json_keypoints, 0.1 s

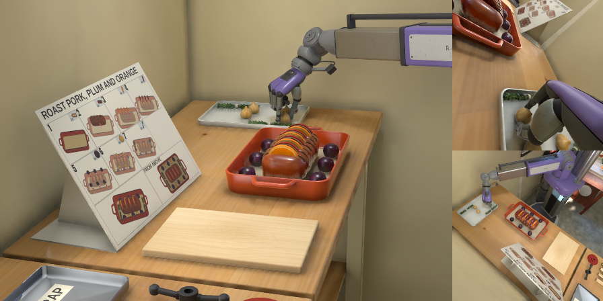R 750 -125 26, 10 -5 -99, 44 90 0, 11, tips 15 25 122, 15 68 123, 6 33 80, -8 29 72, -17 30 63. Base. Camera -222 1684 648, 51 -79 -33, -84 -54 -2
{"arm": {"points": [738.5, -118.5, 145.1, 743.6, -138.3, 25.8, 757.1, -110.7, 25.8], "thumb": [15.0, 24.6, 122.4], "index": [15.0, 67.5, 122.9], "middle": [6.3, 33.2, 79.7], "ring": [-8.0, 29.2, 71.9], "little": [-16.6, 30.3, 63.0]}, "base": [0.0, 0.0, 0.000]}

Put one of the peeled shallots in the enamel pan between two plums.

{"arm": {"points": [738.5, -119.4, 147.1, 745.9, -134.3, 27.8, 754.7, -116.4, 27.8], "thumb": [15.9, 34.5, 120.3], "index": [15.9, 59.8, 121.9], "middle": [7.3, 32.2, 75.7], "ring": [-8.0, 28.2, 67.9], "little": [-15.6, 30.2, 61.0]}, "base": [-0.2, 0.0, 0.000]}
